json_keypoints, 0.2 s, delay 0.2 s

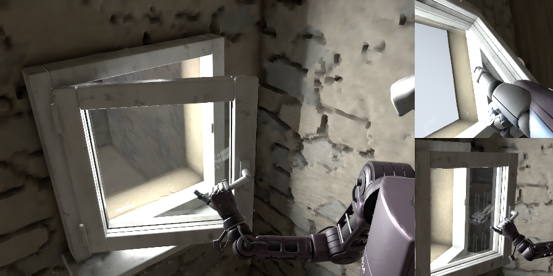R 467 -387 1240, 31 -95 6, 42 20 88, 0, tips 60 78 66, 18 31 50, 4 33 45, -10 33 48, -24 39 60. Camera 318 523 1898, 16 -87 -47, -99 -17 -2
{"arm": {"points": [429.7, -272.8, 1232.3, 462.4, -388.7, 1230.9, 470.9, -384.8, 1248.6], "thumb": [59.8, 77.6, 65.8], "index": [18.2, 31.2, 50.5], "middle": [3.7, 33.5, 45.3], "ring": [-10.1, 33.4, 48.0], "little": [-24.4, 39.2, 59.5]}}

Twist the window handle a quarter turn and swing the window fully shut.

{"arm": {"points": [446.3, -268.5, 1267.8, 477.2, -384.9, 1264.5, 480.4, -382.9, 1284.2], "thumb": [53.6, 81.1, 66.8], "index": [18.9, 35.2, 49.4], "middle": [3.9, 36.9, 45.4], "ring": [-10.1, 34.4, 45.1], "little": [-24.5, 38.9, 58.0]}}
